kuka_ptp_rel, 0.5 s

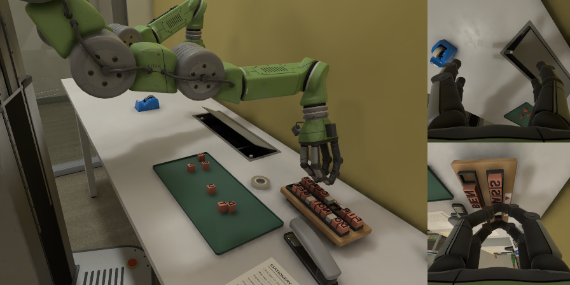R joints -13 28 41 21 8 -110 35, 651 -186 88, 10 -45 -89, 97 23 0, 0, tips 18 -3 145, 18 6 145, -18 5 147, -18 -4 146. L joints 34 -22 87 50 118 151 -127, 411 421 160, 0 0 -100, 86 -50 0, 126, tips 18 74 147, 18 -74 147, -18 -74 147, -18 74 147. Torso joints 684. Base. Camera 233 -716 504, 21 85 -48, 98 -21 6

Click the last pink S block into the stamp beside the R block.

R: PTP_REL {A1 -1.00, A2 -5.19, A3 4.08, A4 2.79, A5 0.27, A6 -0.52, A7 -2.75}
R: SET_thumb({thumb_x -0.6, thumb_y -9.7, thumb_z 7.2})
R: SET_index({index_x 0.0, index_y 11.5, index_z 11.4})
R: SET_middle({middle_x 0.0, middle_y 11.5, middle_z 11.7})
R: SET_ring({ring_x 0.0, ring_y -11.0, ring_z 11.6})
L: PTP_REL {A1 -0.02, A2 0.04, A3 -0.11, A4 0.04, A5 0.04, A6 -0.06, A7 0.07}
